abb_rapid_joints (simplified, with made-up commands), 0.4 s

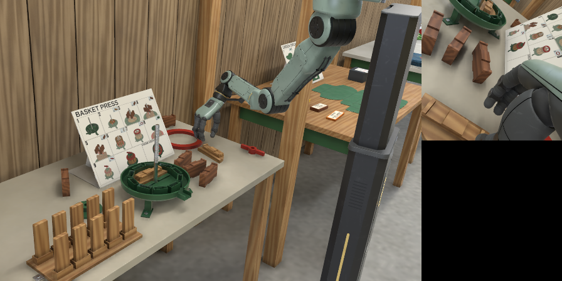R joints 36 32 60 37 -99 -99, 584 -228 85, 0 1 -100, 41 91 0, 42, tips 19 26 148, 30 87 150, 8 87 150, -14 49 80. Torso joints 733. Base. Camera -248 1508 930, 39 -83 -41, -89 -45 8
MoveAbsJ [36.4,31.7,60.0,36.7,-99.1,-98.9], v10, fine, tool0;
g_MoveTo 41.6;
Set_thumb [19.4,26.1,148.4];
Set_index [30.5,86.6,149.9];
Set_middle [8.0,86.9,150.1];
Set_ring [-13.5,48.5,79.7];
Set_torso [733.2];
Set_base [0.0,0.0,0.0];

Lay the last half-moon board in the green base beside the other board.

MoveAbsJ [36.7,32.8,57.9,36.0,-99.1,-101.1], v30, fine, tool0;
g_MoveTo 41.7;
Set_thumb [19.6,25.9,148.5];
Set_index [30.4,86.0,149.9];
Set_middle [8.0,86.5,150.0];
Set_ring [-13.5,48.6,79.6];
